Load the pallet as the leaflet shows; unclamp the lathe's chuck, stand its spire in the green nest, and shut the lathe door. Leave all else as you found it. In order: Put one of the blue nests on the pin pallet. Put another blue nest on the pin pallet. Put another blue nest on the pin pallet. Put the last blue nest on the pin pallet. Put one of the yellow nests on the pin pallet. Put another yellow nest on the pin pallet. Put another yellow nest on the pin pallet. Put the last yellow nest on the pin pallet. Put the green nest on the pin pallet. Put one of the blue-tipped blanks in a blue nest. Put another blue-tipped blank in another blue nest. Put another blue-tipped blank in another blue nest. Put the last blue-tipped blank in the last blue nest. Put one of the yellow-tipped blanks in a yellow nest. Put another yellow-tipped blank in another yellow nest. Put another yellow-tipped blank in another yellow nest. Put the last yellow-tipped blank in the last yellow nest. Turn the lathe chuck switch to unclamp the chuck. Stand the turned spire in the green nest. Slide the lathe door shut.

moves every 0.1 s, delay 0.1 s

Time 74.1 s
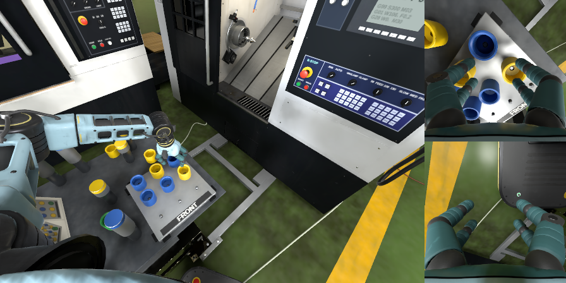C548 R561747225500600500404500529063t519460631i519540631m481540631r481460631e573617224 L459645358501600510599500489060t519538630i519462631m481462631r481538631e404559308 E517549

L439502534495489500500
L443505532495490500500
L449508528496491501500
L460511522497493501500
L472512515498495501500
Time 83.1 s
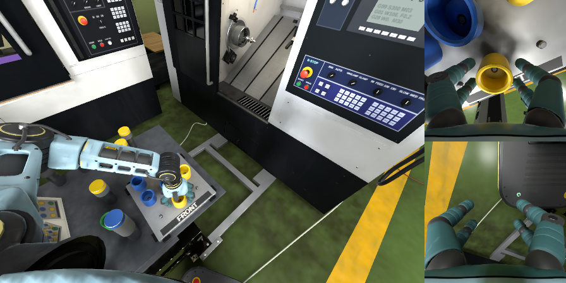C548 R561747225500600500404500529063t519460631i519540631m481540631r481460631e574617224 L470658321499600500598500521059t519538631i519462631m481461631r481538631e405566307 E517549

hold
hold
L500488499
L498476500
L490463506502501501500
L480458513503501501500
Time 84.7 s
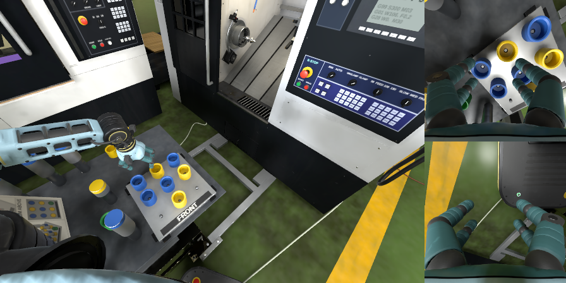C548 R561747225500600500404500529063t519460631i519540631m481540631r481460631e574617224 L434633345498598518599500511059t519538631i519462631m481461631r481538631e385553284 E517549

L443482537508505501500
L443482537509505501500
L443482537509505501500
L444483537509504501500
L443486537509504501500
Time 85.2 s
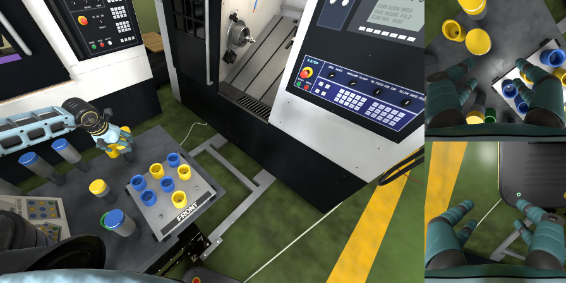C548 R561747225500600500404500529063t519460631i519540631m481540631r481460631e574617224 L409626362500596529600499503059t519538631i519462631m481461631r481538631e383551278 E517549

L444491537509505501500
L445503536509505501500
L448516534509504501500
L456533529508503501500
L466546522506502501500e515512530
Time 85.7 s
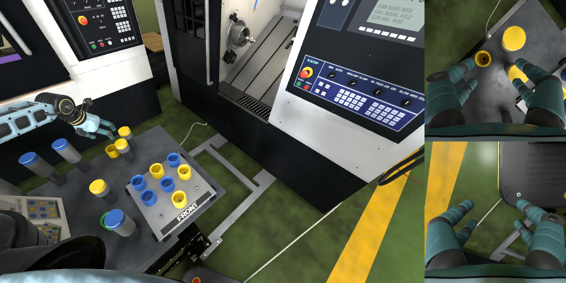C548 R561747225500600500404500529063t519460631i519540631m481540631r481460631e574617224 L387626378502592539600499497060t519538631i519462631m481461631r481538631e384552282 E517549

L478551514505502501500e516513530
L487549508
L493540504
L497530501
L500519499
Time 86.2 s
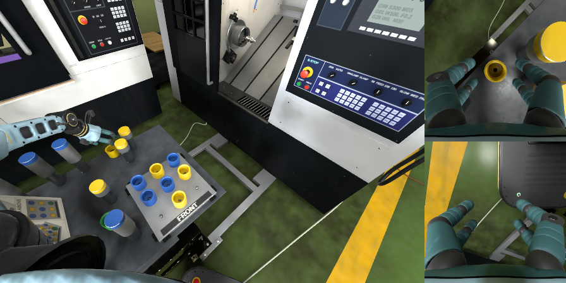C548 R561747224500600500404500529063t519460631i519540631m481540631r481460631e575617224 L379645383503590544600500494060t519538631i519462631m481461631r481538631e390557292 E517549

hold
hold
hold
hold
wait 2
L502498499
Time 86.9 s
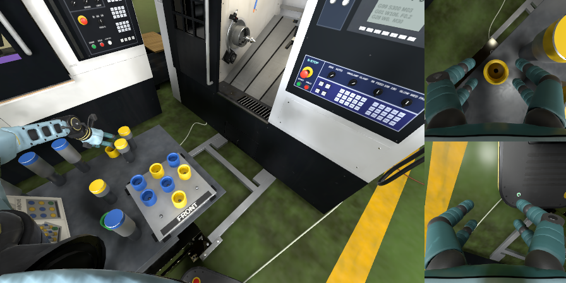C548 R561747225500600500404500529063t519460631i519540631m481540631r481460631e575617224 L379648383502590544600500495060t519538631i519462631m481461631r481538631e392559295 E517549

hold
hold
hold
L501506499
L501515500
L501525500
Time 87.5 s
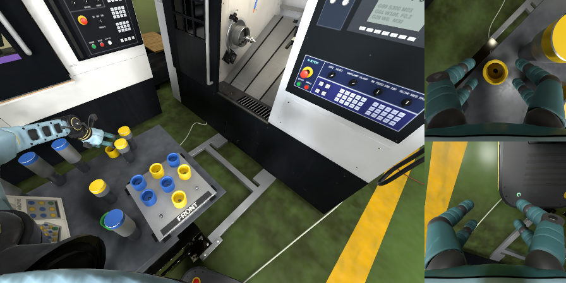C548 R561747225500600500404500529063t519460631i519540631m481540631r481460631e575617224 L379648383502590544600500495060t519538631i519462631m481461631r481538631e392559295 E517549

L501531499
L501531499
L501526498500500500500
L501516498
L500508498
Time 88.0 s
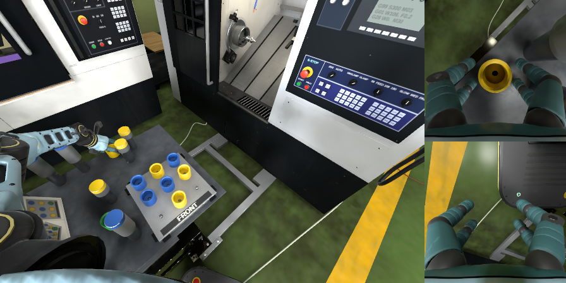C548 R561747225500600500404500529063t519460631i519540631m481540631r481460631e575617224 L379660383503590544600500494060t519538631i519462631m481461631r481538631e397567299 E517549

hold
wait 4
L501498499
hold
L500498500
hold
